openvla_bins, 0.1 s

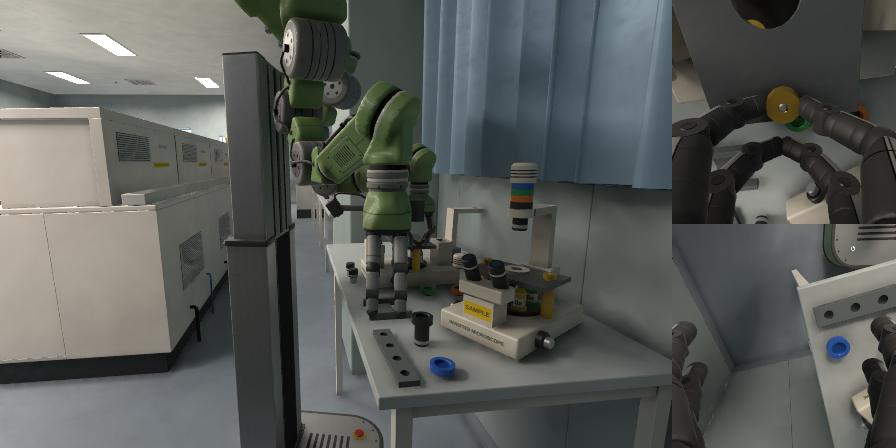R 77 97 537, 1 98 17, 14 -17 97, 126, tips 18 -74 147, 18 74 147, -18 74 147, -18 -74 147. L 254 55 1093, 2 99 17, 100 0 -7, 17, tips 18 16 145, 18 -17 146, -18 -5 145, -18 3 145. Base. Camera 1195, -2 -99 -17

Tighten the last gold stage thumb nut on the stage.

128 128 128 128 128 128 255 128 128 128 128 128 128 128 128 128 128 128 128 128 128 128 128 128 128 4 128 136 136 128 118 141 128 119 143 128 137 143 128 128 128
